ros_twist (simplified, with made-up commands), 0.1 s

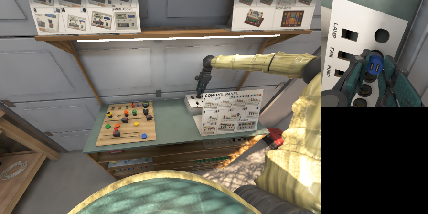R 803 -470 999, 0 1 -100, 100 -7 0, 26. Base. Head -10 44. Camera 131 -16 1518, 71 -12 -69, -17 -98 0

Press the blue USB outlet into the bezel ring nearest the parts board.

twist: {linear: {x: 0.008, y: -0.011, z: -0.007}, angular: {x: 0.00, y: 0.00, z: 0.00}}
gripper: {position: 0.015}
cmd_vel: {linear: {x: 0.000, y: 0.000}, angular: {z: 0.00}}
head: {pan: 0.00, tilt: 0.00}
